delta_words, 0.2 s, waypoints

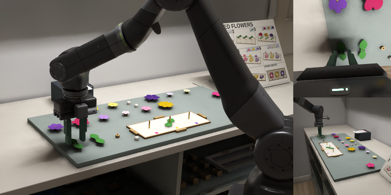R -174 552 1166, 0 100 0, 82 0 57, 33. Base. Camera 597, 2 34 94, 100 -5 0

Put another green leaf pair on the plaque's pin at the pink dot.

R down 7 B500500500
